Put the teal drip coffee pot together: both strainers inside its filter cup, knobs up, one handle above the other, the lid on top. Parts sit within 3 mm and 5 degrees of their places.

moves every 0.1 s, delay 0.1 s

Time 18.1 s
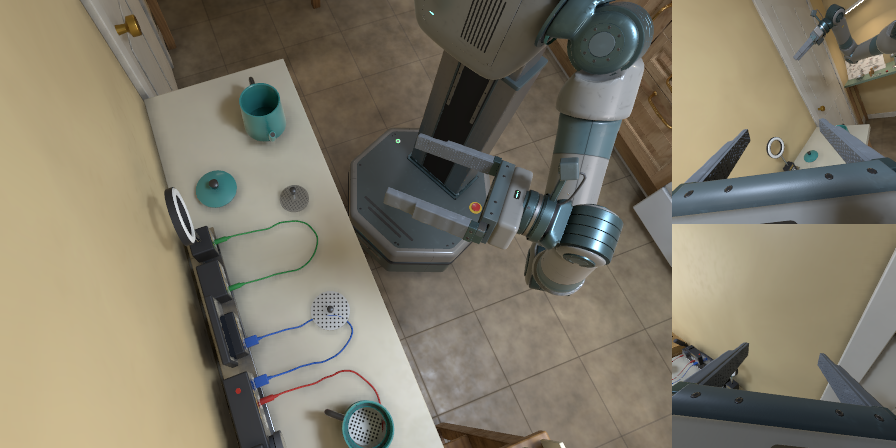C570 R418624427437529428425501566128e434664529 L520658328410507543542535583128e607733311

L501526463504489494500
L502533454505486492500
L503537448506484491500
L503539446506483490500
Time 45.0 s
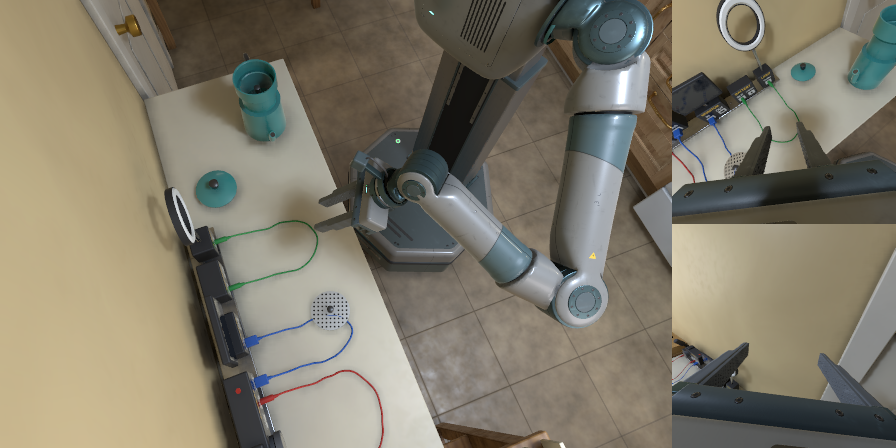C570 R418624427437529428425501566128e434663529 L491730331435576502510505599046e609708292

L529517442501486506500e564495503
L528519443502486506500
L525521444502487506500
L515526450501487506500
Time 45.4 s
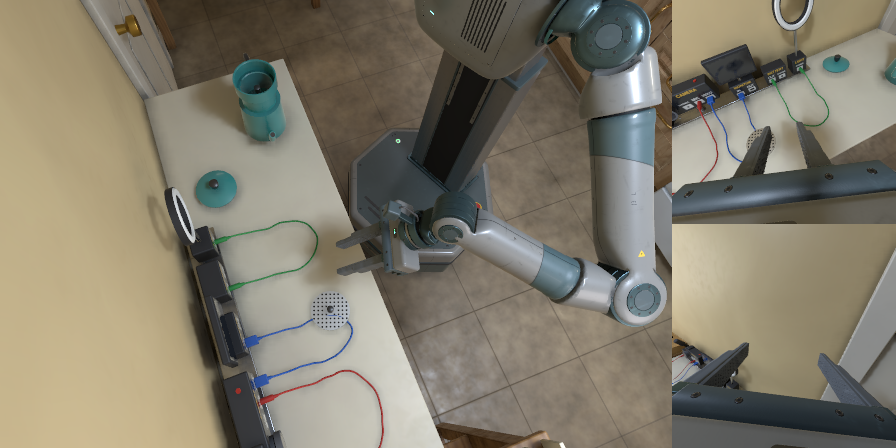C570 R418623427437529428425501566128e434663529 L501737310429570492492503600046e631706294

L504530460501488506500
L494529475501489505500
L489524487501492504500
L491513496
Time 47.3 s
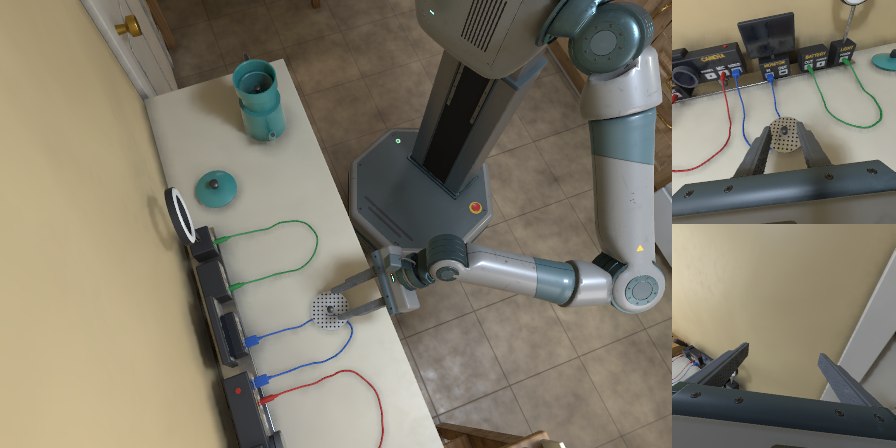C570 R418624427437529428425501566128e434663529 L495756295426565481474500597046e629718301

L489516497
L494509498
hold
L501500500
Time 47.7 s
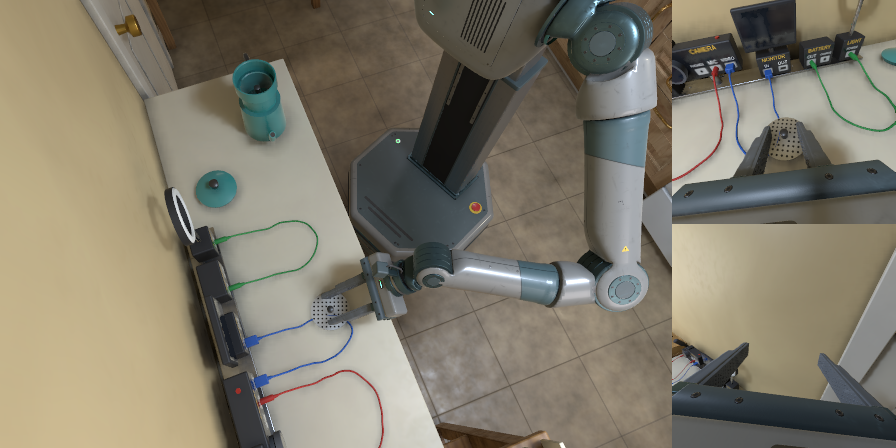C570 R418624427437529428425501566128e434663529 L491762294426564481474500597046e626721302

hold
L501499501500500500462
hold
hold
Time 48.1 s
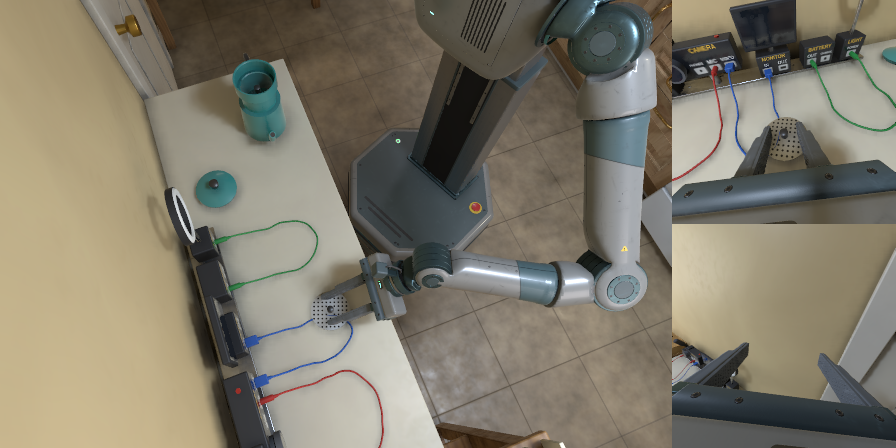C570 R418624427437529428425500566128e434663529 L491762294426564480474500597014e626721302

hold
L501499500
L501499500500500500495
L501493500
L501481500
L500466502
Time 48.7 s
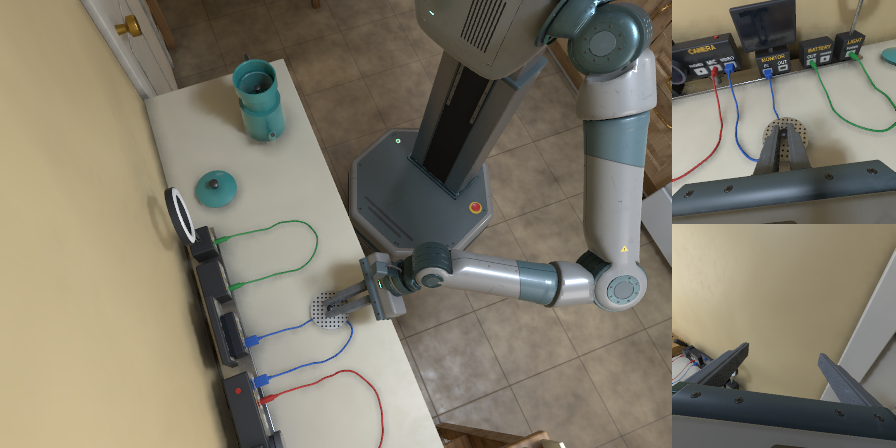C570 R418624427437529428425501566128e434663529 L491760294426565481474500597013e626720302

L499453506499501500500
L496447514500503500500e489481485
L493446522500505500500e483481484
L489450532500507500500e478484486
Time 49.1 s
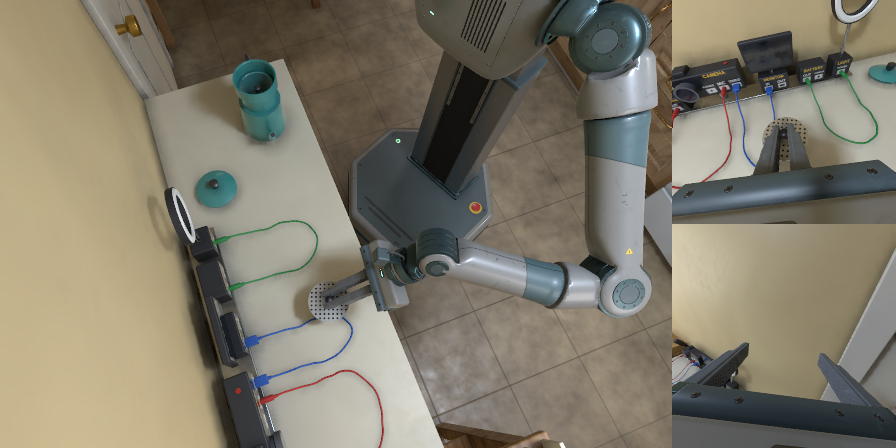C570 R418623427437529428425500566128e434663529 L490742298426564482477500597013e623714297

L486456541500509500500
L484463548500510500500
L482470553500511500500
L481475555500512500500
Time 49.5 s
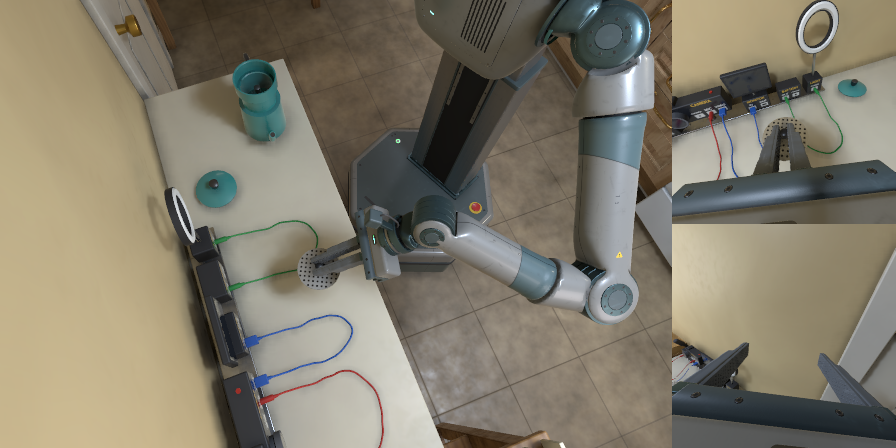C570 R418624427437529428425500566128e434663529 L484728315424565491488501599013e611711294

L481478557500513500500e459498500
L481478557501513500500e458497501
L481478557501513501500e456497503
L482479557500512500500e453497505
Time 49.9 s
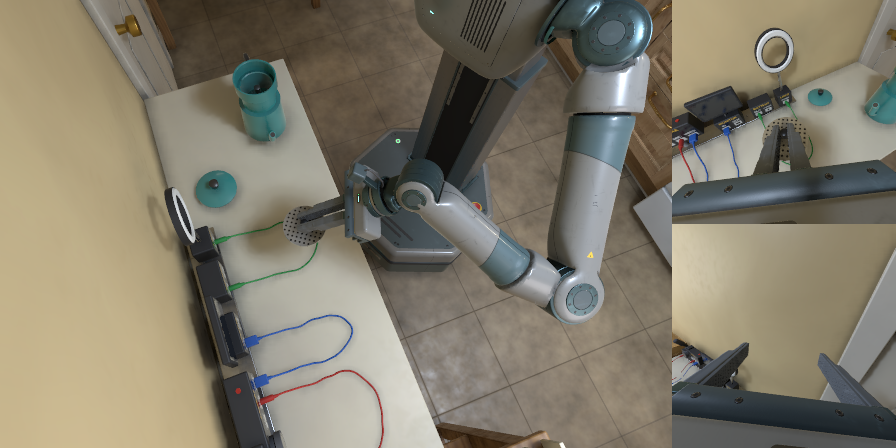C570 R418624427437529428425500566128e434663529 L477720335424565503504500600013e596711295

L482480557500512500500e452496507
L481481558500513500500
L481482558500513500500
L481484558500513500500
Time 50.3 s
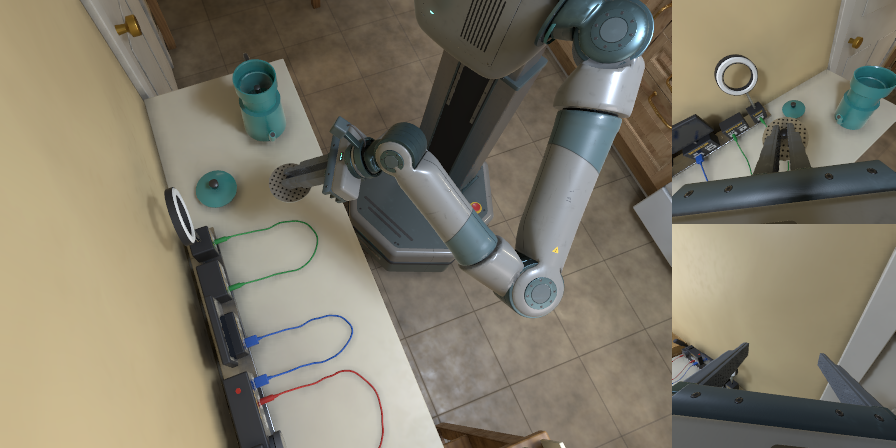C570 R417624427437529428425501566128e434663529 L469714356425565515520501598013e577709299

L482486558501513500500
L481489559501513501500
L481491559500513501500
L481493559500513501500
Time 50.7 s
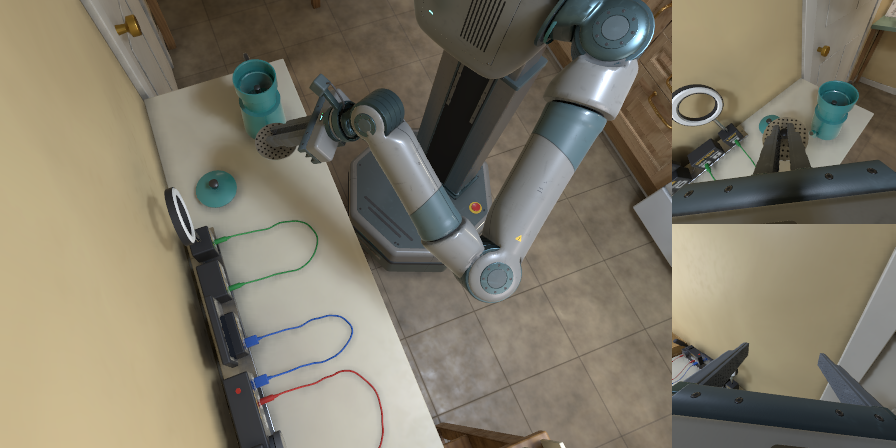C570 R417624427437529428425501566128e434663529 L462710378429565527535500594013e560708306

L481494559500513500500e457494525
L482496558501512500500e460494526
L483498555500511500500
L486499547500510501500
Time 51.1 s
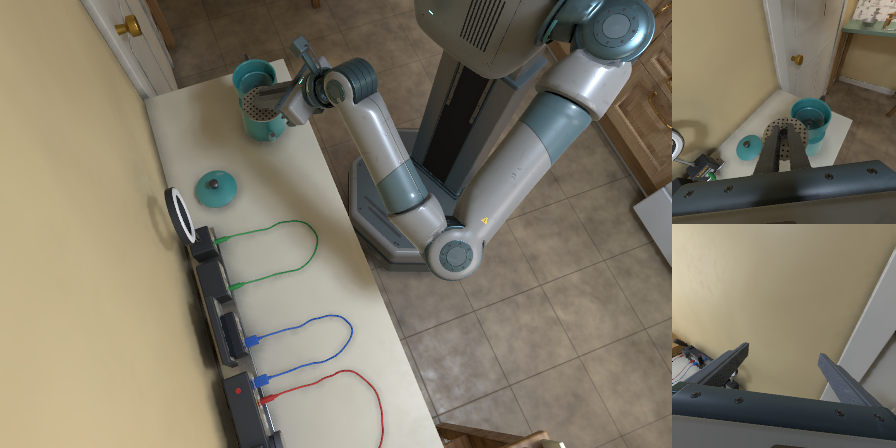C570 R417624427437529428425501566128e434663529 L454709399434565537549500587013e545706316

L490499536500508501500
L494499523501505501500
L498499511
L501499504500501500500
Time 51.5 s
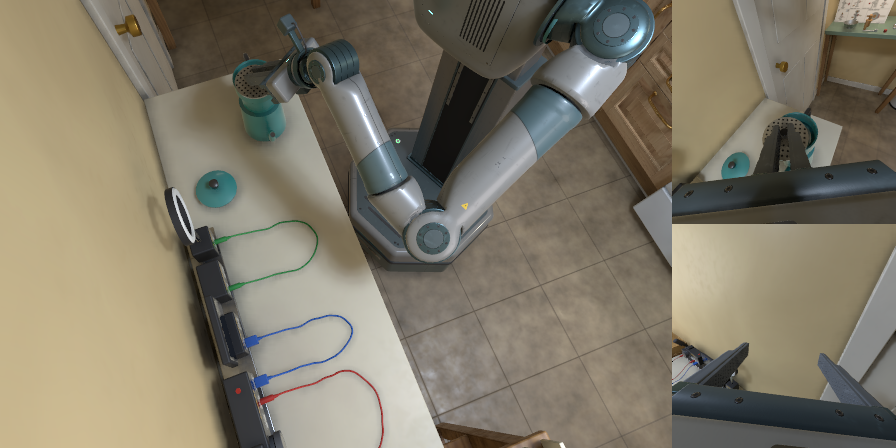C570 R417624427437529428425501566128e434663529 L451709409436564543556500583013e539706321

hold
hold
hold
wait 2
L502499499
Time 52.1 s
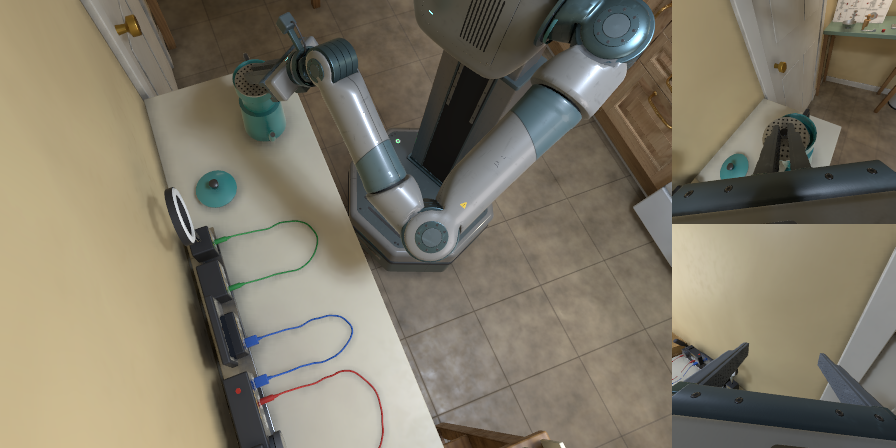C570 R417624427437529428425501566128e434663529 L451709409437565542556500583013e539705321

hold
hold
hold
L499500510
L497502519
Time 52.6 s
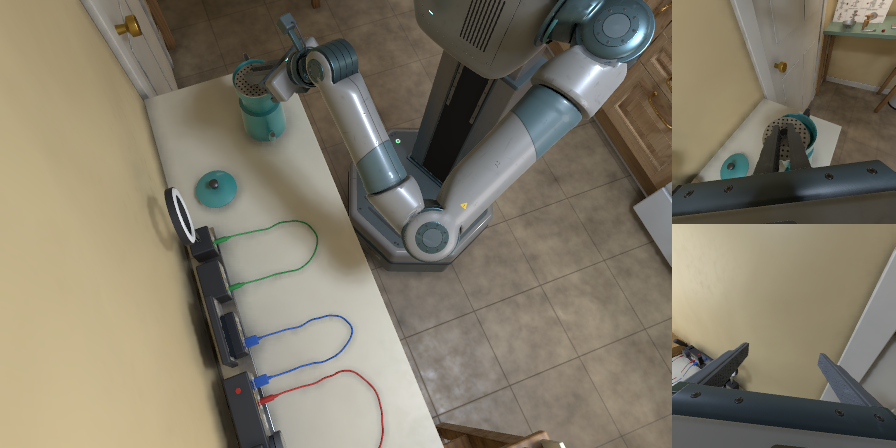C570 R418624427437529428425501566128e434663529 L451709410437565543556500583013e539706322

L496506522
L497509517
L500512509
L501512503
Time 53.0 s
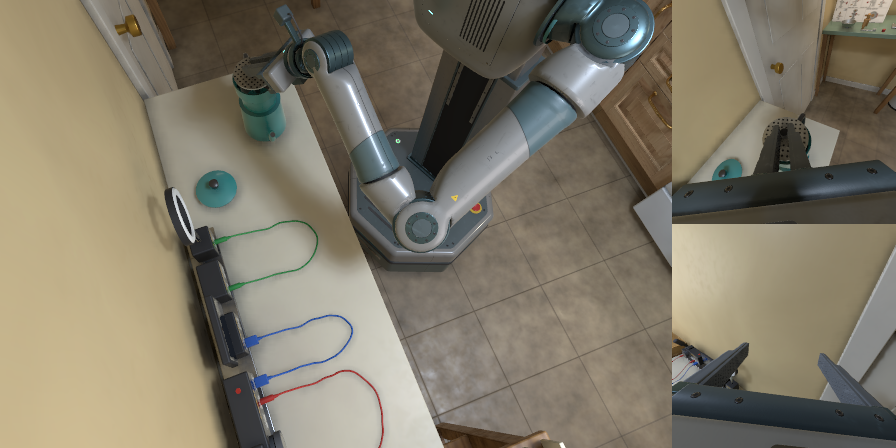C570 R417624427437529428425501566128e434663529 L449712416437565542556501583013e536708327

L502512500
L502512500
L502514500
L501516500
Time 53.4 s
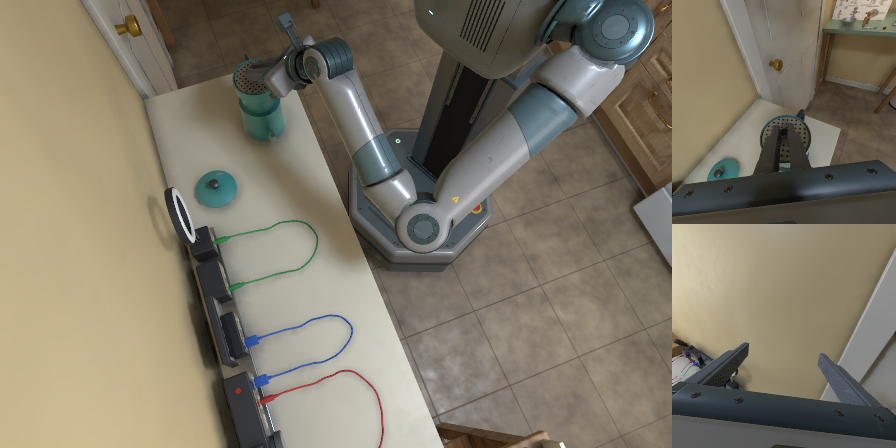C570 R418624427437529428425501566128e434663529 L449717416437565542556500583013e538711327

L501514500
L501511500
L502506500
hold
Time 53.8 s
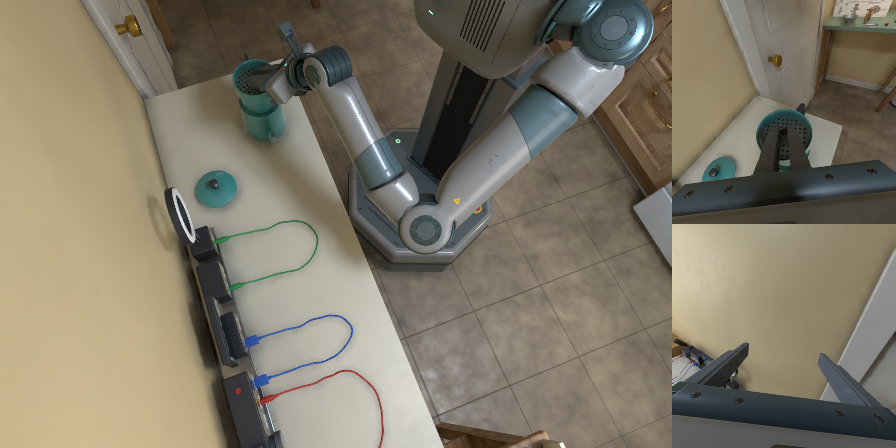C570 R417624427437529428425501566128e434663529 L449722416437565542556500583013e540714327

hold
hold
L502499500500500500511
hold
hold
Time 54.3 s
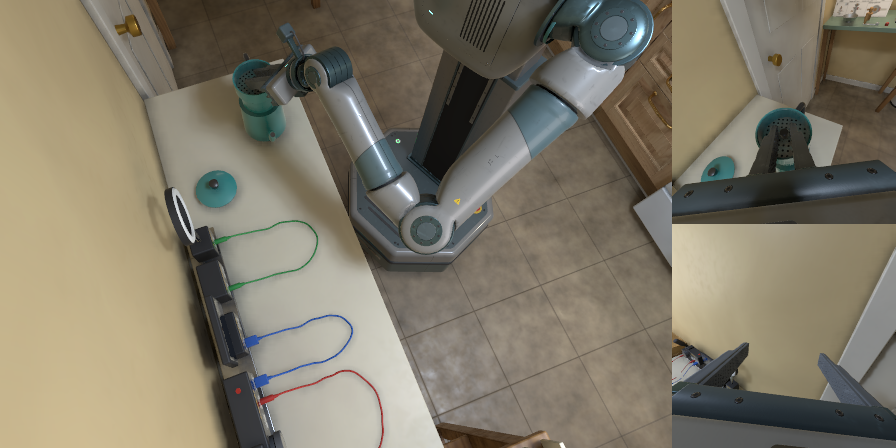C570 R417624427437529428425501566128e434663529 L449722416437565543556500583024e540714327

hold
L503493499
L505481497
L504474486500498500500
L499473470500495501500
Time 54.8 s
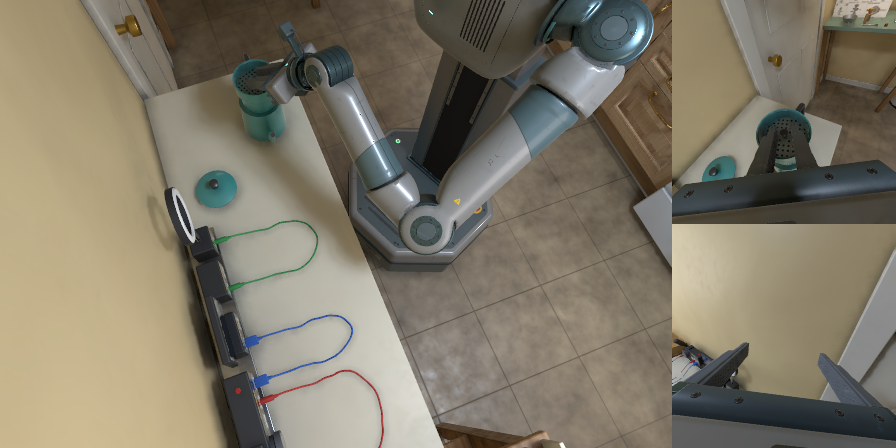C570 R417624427437529428425501566128e434663529 L450718416437565542556500583024e539711326

L493481454500492501500
L489490444501489501500
L487503442501488501500
L487517444501487501500
